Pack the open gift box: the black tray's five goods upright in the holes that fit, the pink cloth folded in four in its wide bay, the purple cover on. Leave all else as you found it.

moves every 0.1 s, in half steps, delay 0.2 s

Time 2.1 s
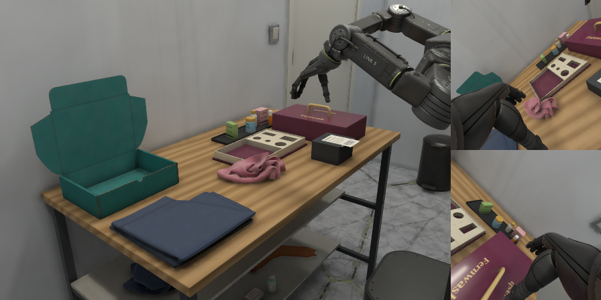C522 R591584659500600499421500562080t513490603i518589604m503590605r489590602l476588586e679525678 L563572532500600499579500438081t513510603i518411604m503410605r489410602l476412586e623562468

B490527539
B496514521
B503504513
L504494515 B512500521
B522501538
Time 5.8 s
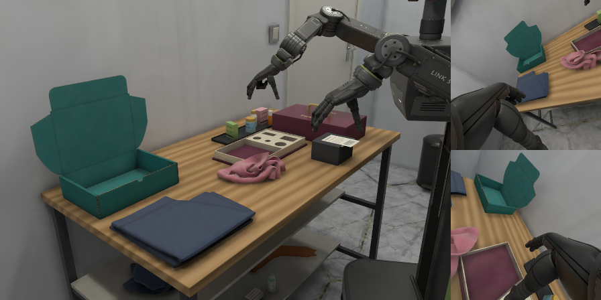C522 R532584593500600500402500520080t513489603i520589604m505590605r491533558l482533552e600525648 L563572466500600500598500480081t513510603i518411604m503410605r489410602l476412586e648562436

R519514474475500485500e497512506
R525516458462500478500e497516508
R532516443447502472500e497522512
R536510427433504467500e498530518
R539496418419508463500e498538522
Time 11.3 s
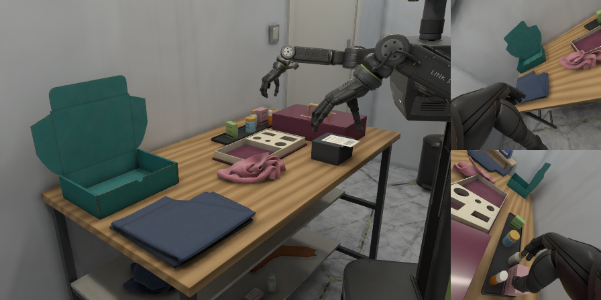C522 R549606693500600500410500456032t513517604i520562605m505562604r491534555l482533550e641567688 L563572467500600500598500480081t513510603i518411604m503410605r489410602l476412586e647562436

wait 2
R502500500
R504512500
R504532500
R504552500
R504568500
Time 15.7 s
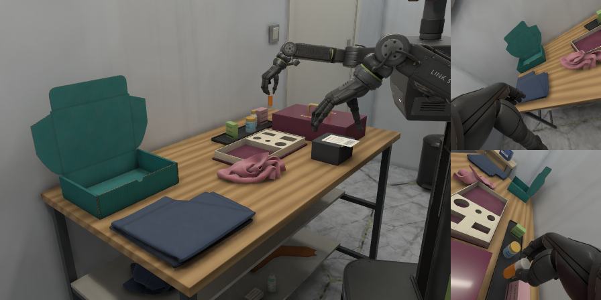C522 R548600680500600501410500456013t513527604i520553605m505553605r492534548l482535543e641566688 L563572467500600500598500480081t513510603i518411604m503410605r489410602l476412586e647562436

R483498357
R483498359
R483500359
R483500359e435510465
R482508365e434510461
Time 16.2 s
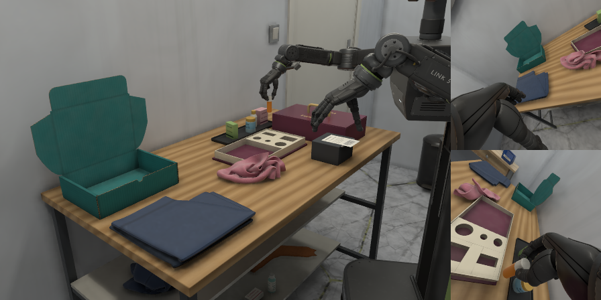C522 R543600651500600501410500456013t513527604i520553605m505553605r492536547l482535543e633568685 L563572467500600500598500480081t513510603i518411604m503410605r489410602l476412586e647562436

R485524378
R488548402
R493570435
R498580466
R501580486
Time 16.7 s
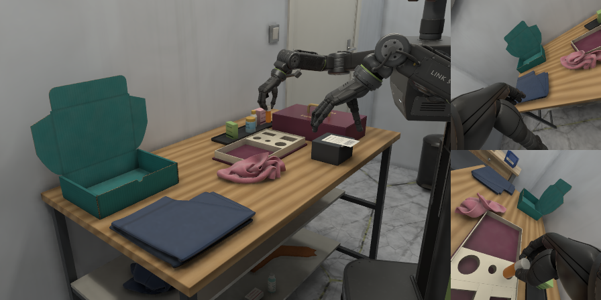C522 R540604624500600500410500456013t513527605i520553605m505553605r492536547l482535543e621572677 L563572466500600500598500480081t513510603i518411604m503410605r489410602l476412586e647562436

R502562496
R502538500
hold
hold
hold
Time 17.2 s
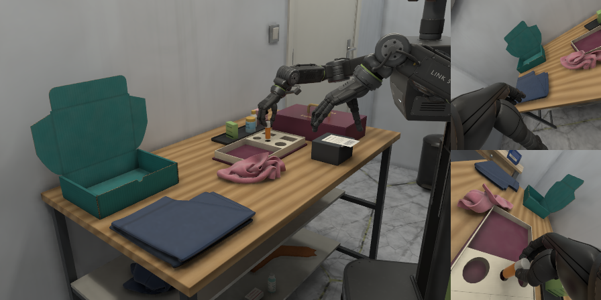C522 R539618619500600500410500456013t513527605i520553605m505553605r492536547l482535543e620578674 L563572467500600500598500480081t513510603i518411604m503410605r489410602l476412586e647562436

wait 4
R504498502
hold
hold
hold
R502500500
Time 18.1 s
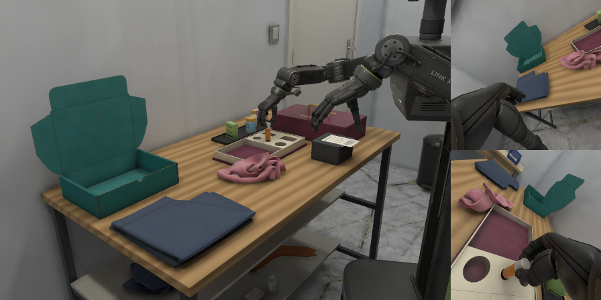C522 R539619620500600500410500456013t513527605i520553605m505553605r492536547l482535543e620579674 L563572467500600500598500480081t513510603i518411604m503410605r489410602l476412586e647562436

R504502500500500502500
R506506501501500506500
R506508503
R506508503
R502510502
R502514500
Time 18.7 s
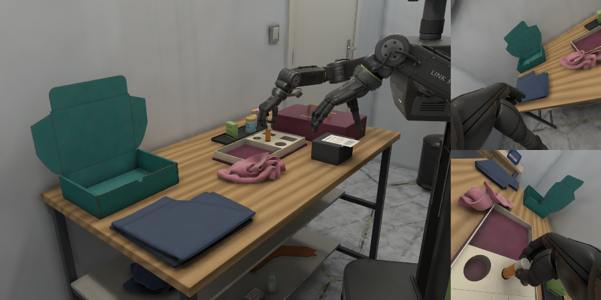C522 R539620620497600501410498456013t513527605i520553605m505553605r492536547l482535543e621579675 L563572467500600500598500480081t513510603i518411604m503410605r489410602l476412586e647562436

R502518500
R504522500
R502522500
R502520500
R502516500
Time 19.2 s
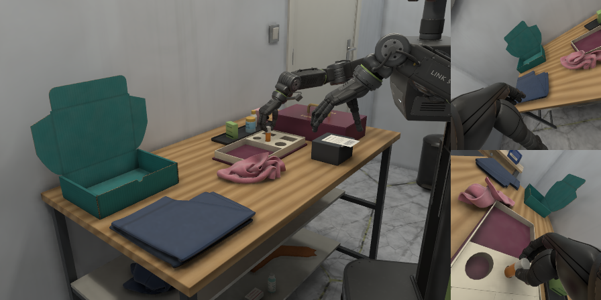C522 R540623620497600501410498456013t513527605i520553605m505553605r492536547l482535543e622581674 L563572466500600500598500480081t513510603i518411604m503410605r489410602l476412586e647562436

R502512502
hold
Rt501517494m499491495
hold
hold
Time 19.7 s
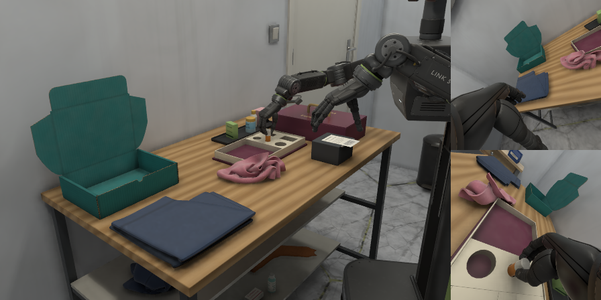C522 R539626620497600501410498456013t513527604i520553605m505553605r492536547l482535543e622582674 L563572466500600500598500480081t513510603i518411604m503410605r489410602l476412586e647562436

Rt500509498i500496499m500495499
Rt500499500i501500500m501500501
Ri500501500m501501500
Rt500499500i499502500m500502500
Rt500499500i499502500m500502500
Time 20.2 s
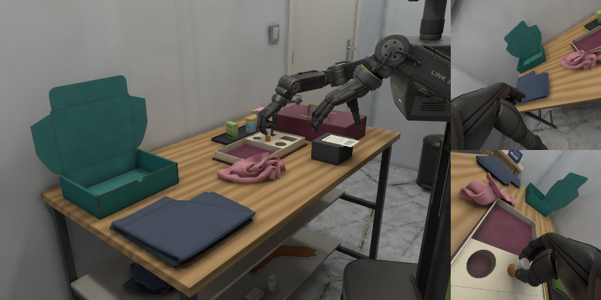C522 R539626620497600501410498456016t513525605i521554605m505553606r492536547l482535543e622582674 L563572466500600500598500480081t513510603i518411604m503410605r489410602l476412586e647562436

Rt500498500i500503500m500503500
Rt500491500i500508500m500508500r500500502l500500501
Rt500486500i500513500m500513500r500499503l500498505
Rt500483500i500516500m500516500r500498506l500499503
Rt499487500m500512500r500499505
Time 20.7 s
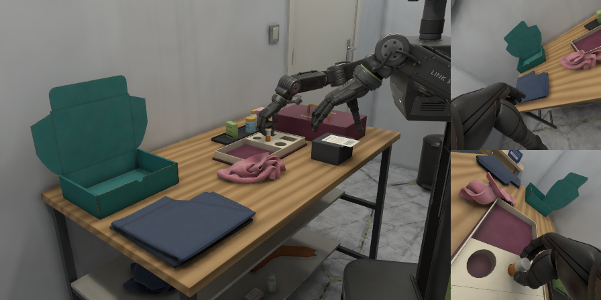C522 R539626620497600501410498456028t513519605i520561605m505560605r492535548l482535544e622582674 L563572467500600500598500480081t513510603i518411604m503410605r489410602l476412586e647562436

Rl500500501
Rr500500502
Rr500500502
Rl501499503
R502484502
R504456504500502500500
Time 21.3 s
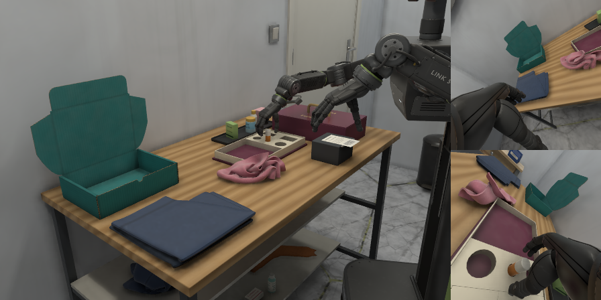C522 R539626620497600501410498456058t512504605i520574605m505575605r492534555l481533547e622582674 L563572466500600500598500480081t513510603i518411604m503410605r489410602l476412586e647562436

R503436525500510500500
R502432555500522500500
R501446587498536498500e527466531
R503466607498544498500
R502480615498548498500
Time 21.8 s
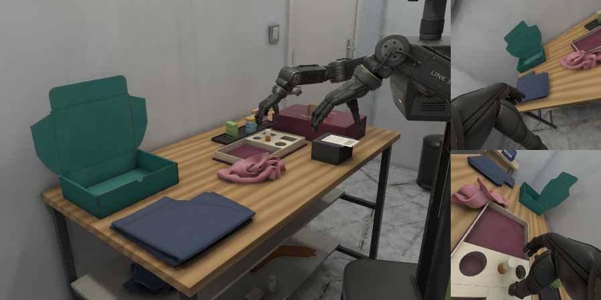C522 R539617625497600501407498463058t512504605i520575605m505575605r492534555l482532550e623579676 L563572466500600500598500480081t513510603i518411604m503410605r489410602l476412586e647562436

R502488617498548498500
R501490619500548498500
R501492619500548498500
R504494617500550498500
R504494617500550500500
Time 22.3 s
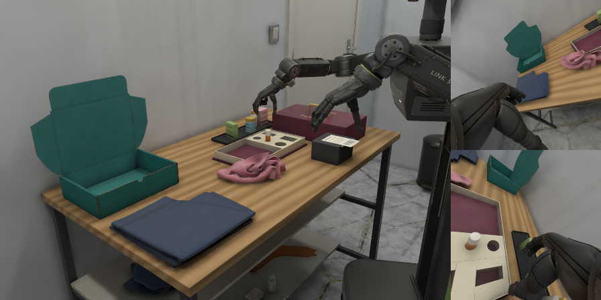C522 R539613648499600500400499496058t512504605i520575605m505575605r492534555l482532550e630574682 L563572467500600500598500480081t513510603i518411604m503410605r489410602l476412586e647563436

R504496617500550500500
R502496617500548500500e509488507
R502498617502548500500e505484507
R502498617502548500500e504486504
R502498617502548500500
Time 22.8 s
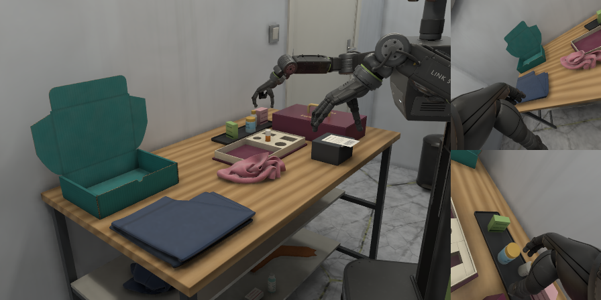C522 R539612673500600499405500531058t512504605i520575605m505575605r492534555l482532550e635572685 L563572467500600500598500480081t513510603i518411604m503410605r489410602l476412586e647562436

R502502615500548500500
R503508603502544500500
R501514581502536500500
R502516555502524500500
R501512530
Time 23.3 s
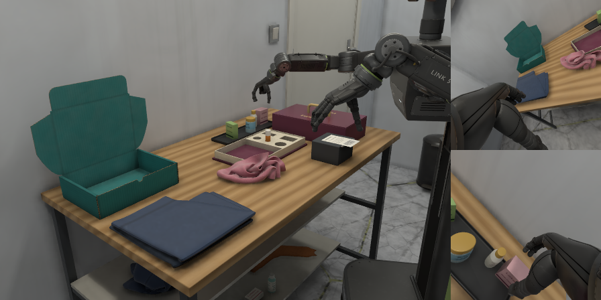C522 R540613696500600499421501561058t512504605i520575605m505575605r492534555l482532550e634571685 L563572467500600500598500480081t513510603i518411604m503410605r489410602l476412586e647562436

hold
hold
hold
hold
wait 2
R502498498
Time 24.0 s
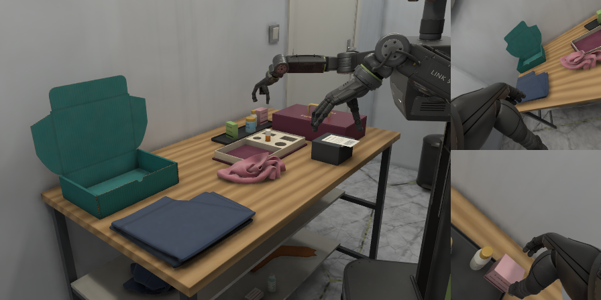C522 R539615702500600500426500567058t512504605i520575605m505575605r492534555l482532550e633571684 L563572467500600500598500480081t513510603i518411604m503410605r489410602l476412586e647562436

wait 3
R500518500
R500536500
R500548500
R500550500
R502546500
R502538500
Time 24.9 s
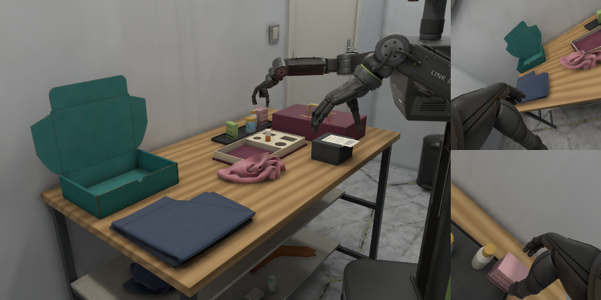C522 R539620701500600500426500567058t512504605i520575605m505575605r492534555l482532550e633573683 L563572467500600500598500480081t513510603i518411604m503410605r489410602l476412586e647562436

R502526500
hold
hold
hold
hold
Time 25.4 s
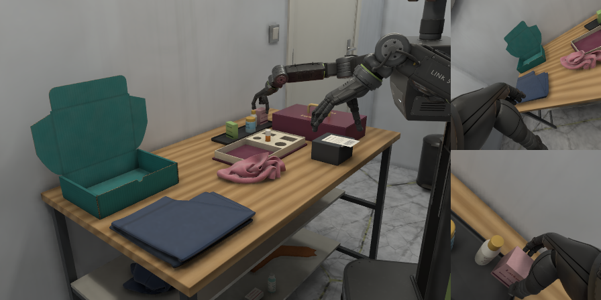C522 R539627702500600500426500567058t512504605i520575605m505575605r492534555l482532550e632576682 L563572467500600500598500480081t513510603i518411604m503410605r489410602l476412586e647562436

Ri500497500m500497500
Rt500503500i500495500m500495500
Ri500495500m500495500
Ri500495500m500495500
Rt500502500i500495500m500495500
Rt500503500i500495500m500495500
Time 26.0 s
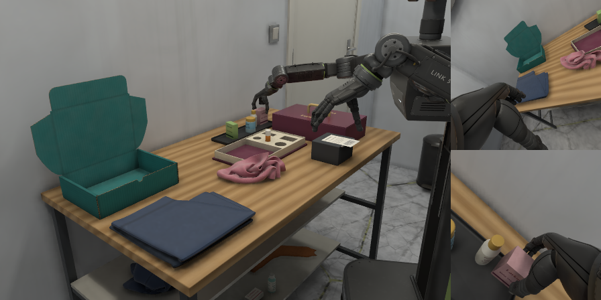C522 R539627702500600500426500567051t512506605i520570605m505570605r492534555l482532550e632576682 L563572467500600500598500480081t513510603i518411604m503410605r489410602l476412586e647562436

Ri500495500m500495500
Rt500503500i500495500m500495500
Rt500503500i500495500m500495500
Rt500504500i500495500m500494500
Rt500499500i500495500m500494500
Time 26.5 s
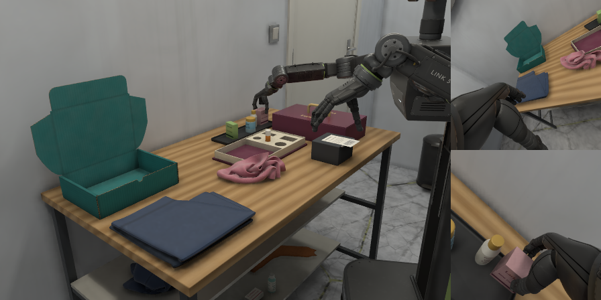C522 R539627702500600500426500567040t512509605i520562605m505562606r492534555l482532550e632576682 L563572467500600500598500480081t513510603i518411604m503410605r489410602l476412586e647562436

Rt501505499i500498499m500498499
Rt501513498i499496499m500497498r500500498l500501499
Rt501521496i499494498m500495497l501500498
Rt501519497i499492498m500492497r500500497l501500498
Rt501519497i499489498m500489497l501500498
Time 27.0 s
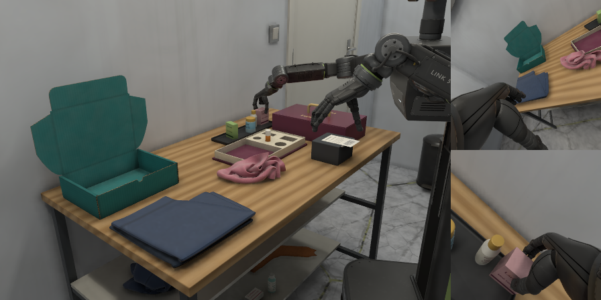C522 R539627702500600500426500567035t513511604i520559605m505559605r492534554l482533549e632576682 L563572467500600500598500480081t513510603i518411604m503410605r489410602l476412586e647562436

R502494500r500500498l500500498
R502470500r500500498l500500498
R502442500t501520497r500500498l500500498
R502414498
R502396496m499491497r500500498l500500498
R505388490500496500500e503460510
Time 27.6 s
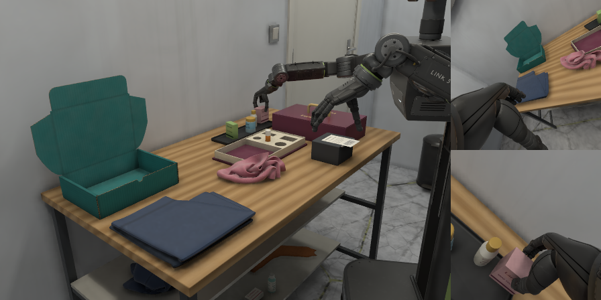C522 R539624702500600500426500567034t512511604i520558606m506558605r492534551l483533546e632575683 L563572467500600500598500480081t513510603i518411604m503410605r489410602l476412586e647562436

R508390481500490500500e507460511
R512416459500476500500r499501499l500501499e515466514
R518448440500464500500
R522476426500456500500
R525492420498452500500
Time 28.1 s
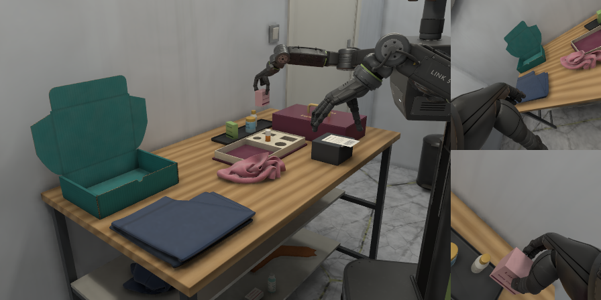C522 R540603699500600500422500563034t512511605i520558606m505558605r492534548l482533544e634567685 L563572467500600500598500480081t513510603i518411604m503410605r489410602l476412586e648562436

R525498418498452500500r500501499l500501499
R525500418498452498500
R525500418498452498500
R525500418498450500500
R525500416498450500500
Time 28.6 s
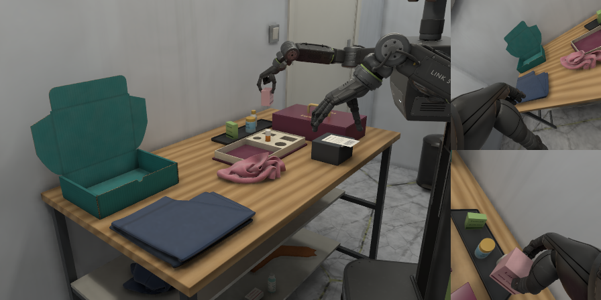C522 R544600683500600501406500535034t512511605i520558606m505558605r491535547l482535543e640566688 L563572467500600500598500480081t513510603i518411604m503410605r489410602l476412586e647563436

R525500416498450500500
R525500416498452500500
R525502418498452500500
R525502418498452500500
R525500418500450500500
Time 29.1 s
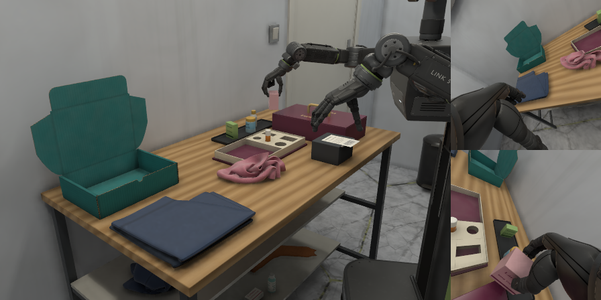C522 R549600666500600501400500500034t512511605i520558606m505558605r491535547l482535543e643566689 L563572467500600500598500480081t513510603i518411604m503410605r489410602l476412586e647563436

R525500416500450500500
R525500416498452500500
R525500416498452500500
R525500418498452500500e479504492
R523500418498452500500e475502491
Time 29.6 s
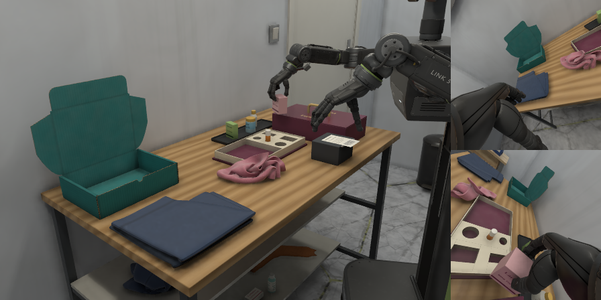C522 R554600648500600501406500466034t512511605i520558606m505558605r491535547l482535543e642568688 L563572467500600500598500480081t513510603i518411604m503410605r489410602l476412586e647563436

R523502420498452500500e471504489
R522516422500454500500e471516487
R522536428500456500500
R518560446500468500500
R512578467498480500500
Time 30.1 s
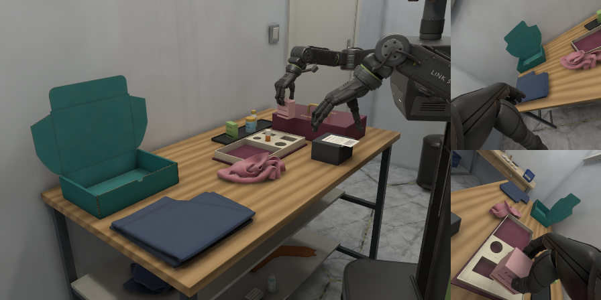C522 R558600631500600500423500436034t512511605i520558606m505558605r491535547l482535543e637569686 L563572467500600500598500480081t513510603i518411604m503410605r489410602l476412586e647562436

R508580485498490500500
R505572494
R504550498
R502528500
R502510500
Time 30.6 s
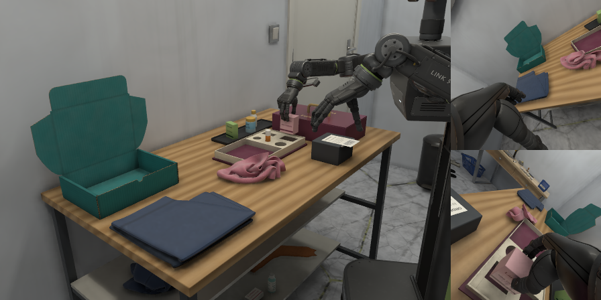C522 R560615624500600500434500425034t512511605i520558606m505558605r491535547l482535543e636575684 L563572467500600500598500480081t513510603i518411604m503410605r489410602l476412586e647563436

hold
hold
Rt503520496r500501500
hold
hold
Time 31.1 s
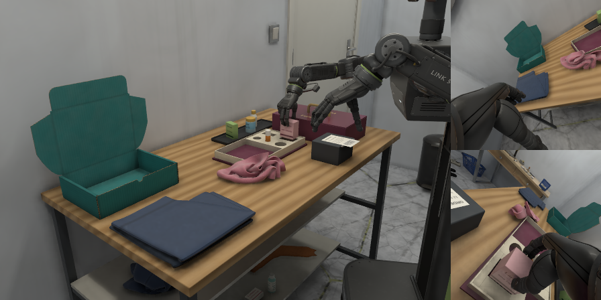C522 R560619624500600500434500425034t512511605i520558606m505558605r491535547l482535543e636577684 L563572467500600500598500480081t513510603i518411604m503410605r489410602l476412586e647563436

hold
R500500500498498500500
R498502500t500520497i499490497
R498502498498496498500
R500502498
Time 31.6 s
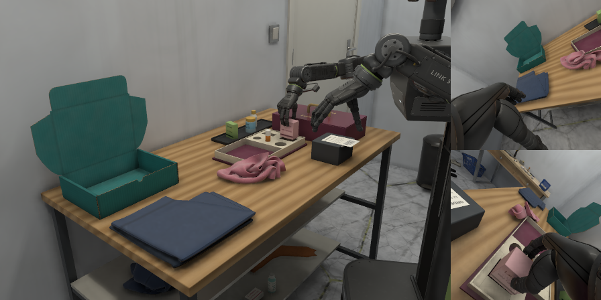C522 R560619624500600499434500425034t513512605i520559606m505558605r492536547l482535542e636577684 L563572467500600500598500480081t513510603i518411604m503410605r489410602l476412586e647563436

hold
hold
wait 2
R502502502502504502500
R502504500502506502500
R502506500502506502500
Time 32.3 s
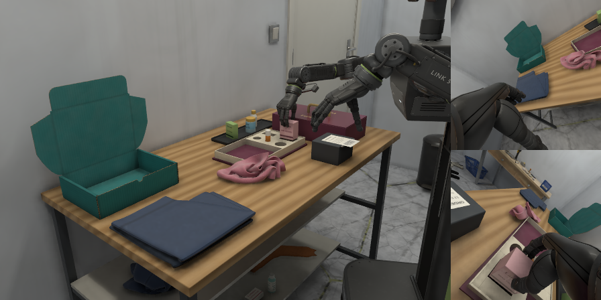C522 R560619623501600499435500424034t512511605i520558605m505558605r492536547l482535542e635577683 L563572467500600500598500480081t513510603i518411604m503410605r489410602l476412586e647563436

R502508500
R502510500
R502514500
R502518500
R502522500
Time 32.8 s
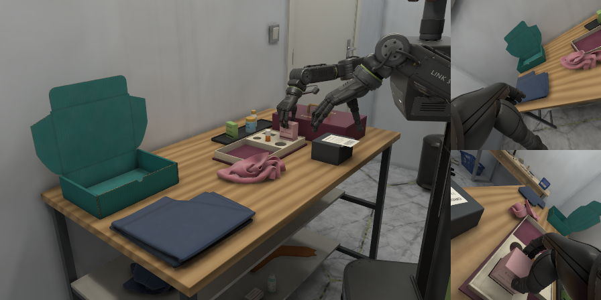C522 R560621623500600500433500426034t512511605i520558605m505558605r492536547l482535542e636578683 L563572467500600500598500480081t513510603i518411604m503410605r489410602l476412586e647563436

R502522500
R502520500
R502516502
R502510500
hold
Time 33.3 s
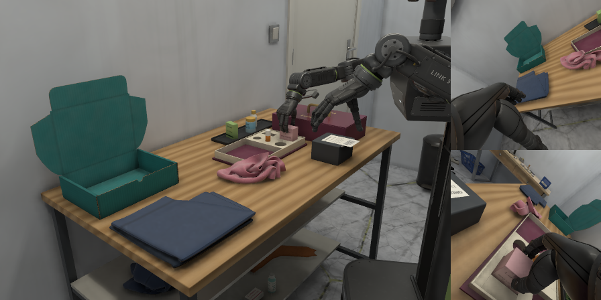C522 R560625623500600500433500426034t512511605i520558605m505558605r492536547l482535542e636579683 L563572467500600500598500480081t513510603i518411604m503410605r489410602l476412586e647563436

R502502500
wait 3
Rt502515498i499493499m500493498
Rt501505500i500498500m500498500
Rt500499500i500501500m500501500
Rt500499500m500501500
Rt500499500i500502500m500502500
Rt500498500i500502500m500502500
Rt500495500i500507500m500507500r500499501l500500501
Rt500491500i500513500m500513500r500500503l500499503
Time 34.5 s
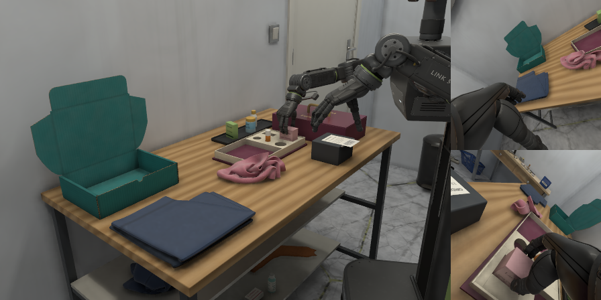C522 R560627623500600500433500426039t512509605i520560606m505561606r492536547l482535542e636580683 L563572467500600500598500480081t513510603i518411604m503410605r489410602l476412586e647563436

Ri500513500m500513500r500498505l500498505
Rt500497499m500509499r500499503l500499503
R502494502t500501499r500498503
R502472504r500499503l501500501
R497448510500502500500
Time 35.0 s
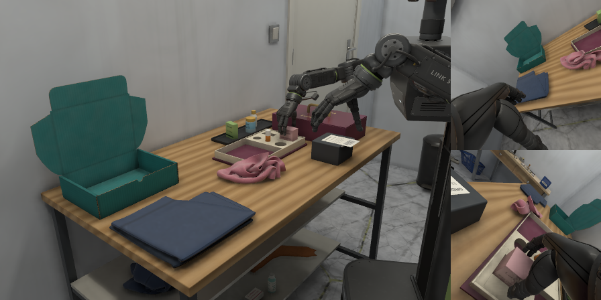C522 R560627623500600500433500426062t512501605i520575606m505575606r492534551l482533547e636580683 L563572467500600500598500480081t513510603i518411604m503410605r489410602l476412586e647563436

R479432532500508500500r500500502l500500501
R460432558500514500500l500500501
R441448584500520500500l500500501
R429468599500522500500l500500501e482478498
R424482607500524500500l500500501
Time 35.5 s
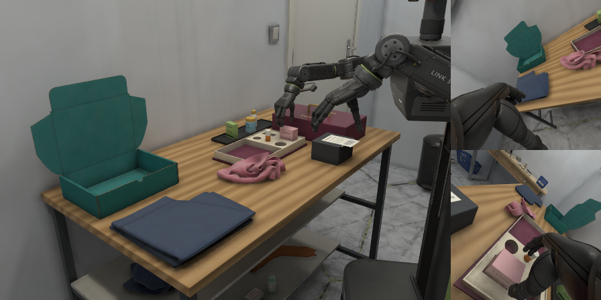C522 R557617628500600500430500428061t512502604i520576606m505577605r492533555l482533548e635577684 L563572466500600500598500480081t513510603i518411604m503410605r489410602l476412586e647563436

R422488610500526500500
R422492612502526502500l501500501
R422494610502526502500
R424500611502526502500
R426506605502526502500
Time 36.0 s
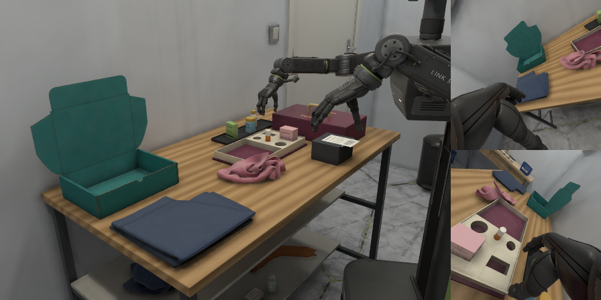C522 R541613649501600499419500441061t512502604i520576606m505577605r492533555l482533549e630574682 L563572467500600500598500480081t513510603i518411604m503410605r489410602l476412586e648562436

R443516584502520500500
R460524558502514500500
R478520534
R490514517
R497506506502502502500
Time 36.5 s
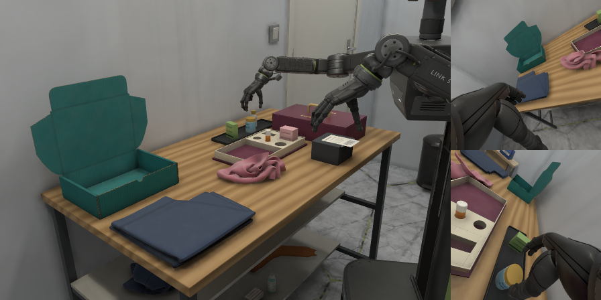C522 R527614669501600499411500454061t512502604i520576606m505577605r492533555l482533550e620573676 L563572467500600500598500480081t513510603i518411604m503410605r489410602l476412586e648562436

hold
hold
hold
R502518500
R500536500502502500500
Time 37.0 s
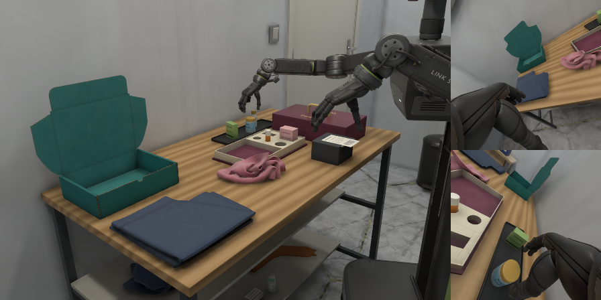C522 R525616671500600500410500456061t512502604i520576606m505577605r492533555l482533550e619574675 L563572467500600500598500480081t513510603i518411604m503410605r489410602l476412586e648562436

R500548498
R498550498
R500546498
R502540500500500502500
R502524500
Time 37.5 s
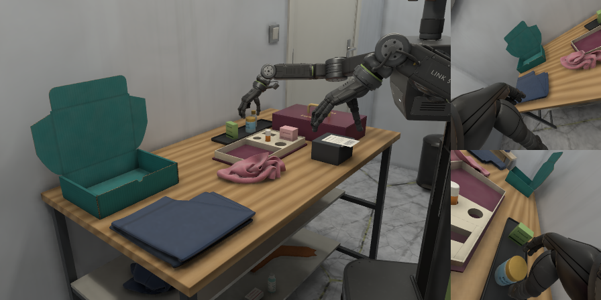C522 R525624670500600500410500457061t512502604i520576606m505577605r492533555l482533550e618576674 L563572467500600500598500480081t513510603i518411604m503410605r489410602l476412586e648562436

hold
R502502500
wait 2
Rt501507500i500496499m500495500
hold
Rt500507500i500495500m500495500
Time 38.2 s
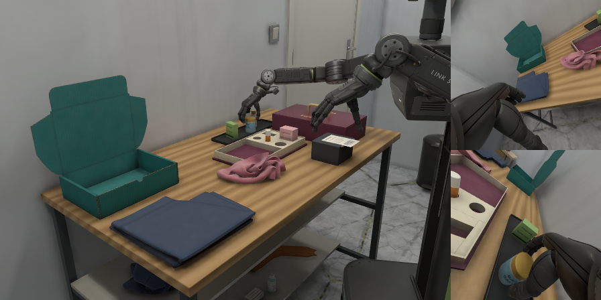C522 R525629670499600500410500457061t512502604i520576606m505577605r492533555l482533550e618579672 L563572467500600500598500480081t513510603i518411604m503410605r489410602l476412586e648562436

Rt500506500i500494500m500495500
Rt500505500i500494500m500495500
Rt500504500i500495500m500495500
Rt500504500i500495500m500495500
Rt500499500i500498500m500495500
